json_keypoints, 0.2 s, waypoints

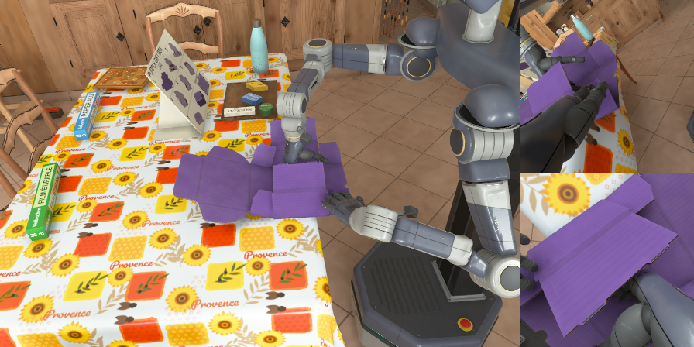R 417 -27 806, -64 -15 -75, 74 17 -66, 85, tips 15 -4 125, 23 97 122, 2 94 125, -12 98 122, -28 98 106. L 339 173 761, 5 -22 -97, -22 95 -23, 30, tips 55 -104 74, 27 -144 97, 5 -155 101, -18 -146 96, -40 -123 85. Base. Camera 536 952 1593, 3 -78 -62, -100 3 -8
{"right": {"points": [494.3, -9.4, 896.1, 379.0, -35.5, 840.0, 456.0, -18.1, 771.2], "thumb": [14.8, -3.9, 124.8], "index": [22.9, 97.3, 121.7], "middle": [2.2, 94.4, 125.4], "ring": [-12.1, 97.6, 121.7], "little": [-28.0, 98.0, 105.6]}, "left": {"points": [333.2, 199.8, 877.4, 333.9, 197.1, 754.8, 344.9, 149.2, 766.3], "thumb": [55.5, -103.8, 74.4], "index": [27.1, -143.7, 96.6], "middle": [4.6, -154.9, 100.6], "ring": [-17.8, -146.3, 96.0], "little": [-39.8, -122.7, 85.4]}, "base": [0.0, 0.0, 0.000]}

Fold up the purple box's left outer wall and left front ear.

{"right": {"points": [492.5, -11.8, 880.3, 371.0, -40.4, 833.7, 452.3, -21.2, 753.6], "thumb": [14.9, -3.8, 124.8], "index": [24.7, 110.1, 120.1], "middle": [0.4, 109.6, 125.2], "ring": [-12.1, 98.0, 121.7], "little": [-28.1, 98.8, 105.1]}, "left": {"points": [334.4, 199.3, 876.1, 335.3, 196.3, 753.7, 345.9, 150.0, 764.6], "thumb": [55.9, -103.3, 74.9], "index": [27.1, -143.9, 96.5], "middle": [4.5, -153.9, 101.7], "ring": [-17.0, -145.3, 97.3], "little": [-39.9, -122.7, 85.4]}, "base": [-0.2, 0.1, 0.000]}
